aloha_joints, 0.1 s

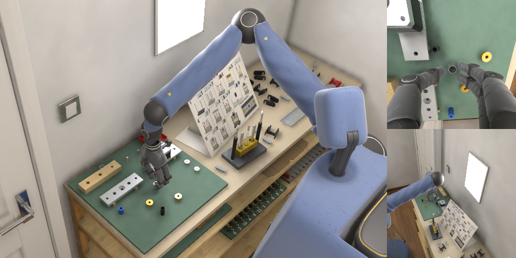R joints 115 8 -122 106 -59 19 10, 672 69 917, -4 -3 -100, -100 8 4, 26, tips 0 -25 177, 15 24 178, -15 24 178. Torso joints 664. Base. Camera -219 916 2334, 47 -56 -68, -73 -69 6
[2.001, 0.148, -2.123, 1.854, -1.026, 0.324, 0.167, 0.17, 0.000, -0.025, 0.177, 0.015, 0.024, 0.178, -0.015, 0.024, 0.178, 0.664, 0.000, 0.000, 0.000]

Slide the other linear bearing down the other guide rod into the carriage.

[1.982, 0.145, -2.130, 1.852, -1.020, 0.302, 0.167, 0.18, 0.000, -0.025, 0.176, 0.015, 0.024, 0.178, -0.015, 0.024, 0.178, 0.664, 0.000, 0.000, 0.000]
